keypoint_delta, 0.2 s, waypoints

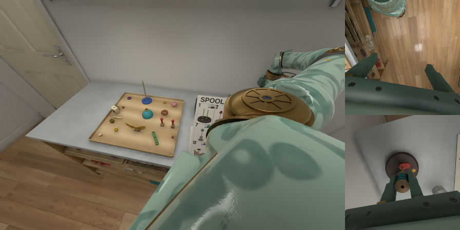R 509 432 536, 1 100 -1, -20 -1 -98, 26. L -384 228 -132, 0 100 0, -57 0 -82, 110. Base. Head -55 48. Camera 554, 0 74 67, 100 0 0

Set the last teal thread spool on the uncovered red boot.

R499502500499501495501501506 L500500500 B500500500
